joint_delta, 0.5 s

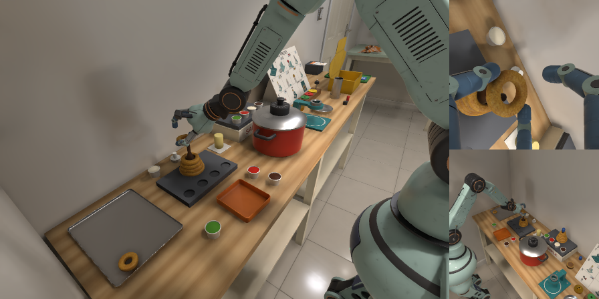R joints -4 31 112 -19 -19 75, 645 74 177, 76 16 -63, 47 -81 36, 57, tips 0 -39 147, 27 16 145, -34 20 147. Torso joints 314. Base. Camera 114 500 545, 53 -64 -55, -79 -61 -5

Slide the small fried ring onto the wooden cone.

R512516498493487498485t500506499i500500500m505493499 B500500500
